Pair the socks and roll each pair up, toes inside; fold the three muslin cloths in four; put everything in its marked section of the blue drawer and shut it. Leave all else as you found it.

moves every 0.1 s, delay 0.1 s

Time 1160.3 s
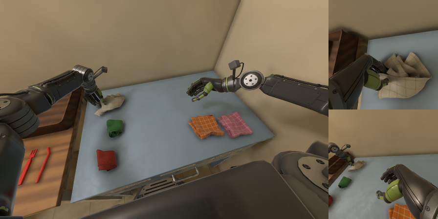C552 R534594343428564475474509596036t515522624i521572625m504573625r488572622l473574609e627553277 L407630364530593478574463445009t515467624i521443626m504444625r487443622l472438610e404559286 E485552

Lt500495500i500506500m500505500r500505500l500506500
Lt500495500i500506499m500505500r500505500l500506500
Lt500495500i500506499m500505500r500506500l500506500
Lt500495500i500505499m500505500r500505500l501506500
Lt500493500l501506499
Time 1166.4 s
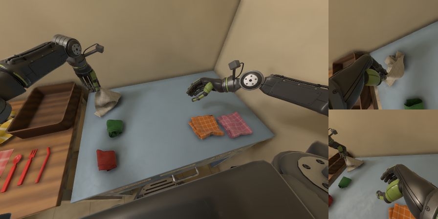C552 R534594343428564474474509596036t515522624i521572625m504573625r488572622l473574609e627553277 L414598362520592465545460420000t512455623i522452625m503450626r487453622l473451609e400544284 E485552

L514469496499517499500e507484503
L515470495499517499500
L516471495499517499500
L517472495499516499500
L518473495499516500500
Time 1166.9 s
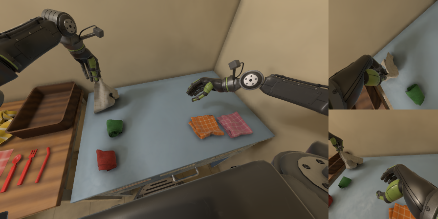C552 R534593343428564474474509596036t515522624i521572625m504573625r488572622l473574609e627553277 L422582361509591459518458411000t512455623i522452625m503450627r487453622l473451609e404537285 E485552

L518474494499517500500
L517474494499517499500
L517475495499517499500
L518476495499516500500
L520478494499516500500
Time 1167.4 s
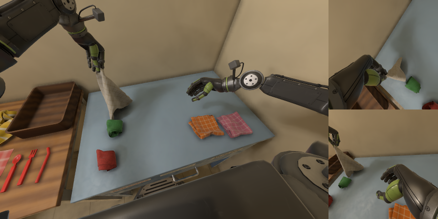C552 R534593343428564475474509596036t515522624i521572625m504573625r488572622l473574609e627553277 L432569358495590457490456411000t512455623i522452625m503450627r487453622l473451609e409531286 E485552

L520478494499517500500
L520479494499517500500e517488504
L520480494499516500500
L521481494499516500500
L521482493499517500500
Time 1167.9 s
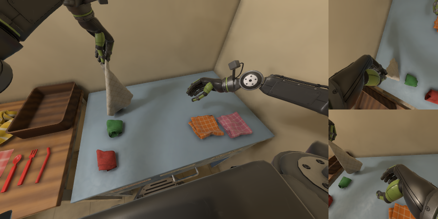C552 R534594343428564475474509596036t515522624i521572625m504573625r488572622l473574609e627553277 L443558356481589459464455419000t512455623i522452625m503450627r487453622l473451609e417525289 E485552

L520482493499517500500
L520483493499516500500
L520484493499516500500
L519485493500517500500
L519487492500517500500
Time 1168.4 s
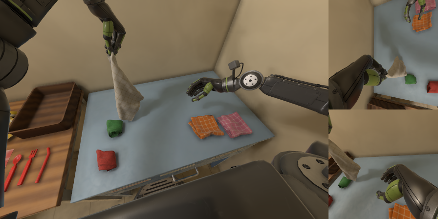C552 R534594343428564474474509596036t515522624i521572625m504573625r488572622l473574609e627553277 L454549353469588465440453435000t512455623i522452625m503450627r487453622l473451609e427521291 E485552

L518489491500516500500
L517491490499516500500
L516492491500516499500
L515493491500515499500e511493498
L512494492500512500500e510490497
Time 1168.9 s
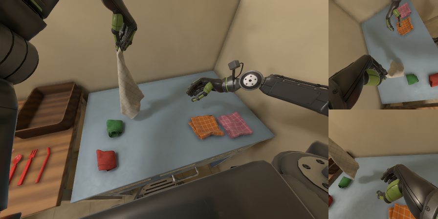C552 R534594343428564474474509596036t515522624i521572625m504573625r488572622l473574609e627553277 L464544350459589478422453458000t512455623i522452625m503450627r487453622l473451609e434518291 E485552

L510495493500510500500
L508496494500508500500
L505497495500506500500
hold
L501498497500502499500
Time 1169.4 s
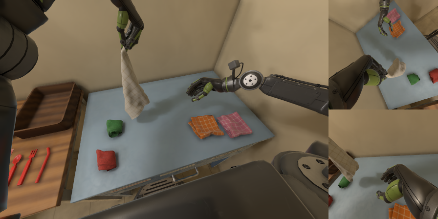C552 R534594343428564474474509596036t515522624i521572625m504573625r488572622l473574609e627553277 L468542348456588483418453468000t512455623i522452625m503450627r487453622l473451609e437516290 E485552

L500499498
L499499498500500500500
hold
hold
hold
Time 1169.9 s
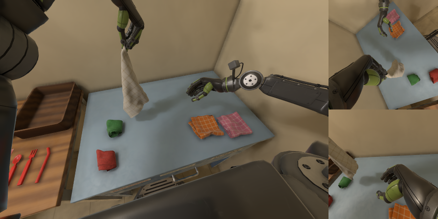C552 R534594343428564474474509596036t515522624i521572625m504573625r488572622l473574609e627553277 L468542348456588483417453469000t512455623i522452625m503450627r487453622l473451609e437516290 E485552

hold
hold
hold
hold
hold
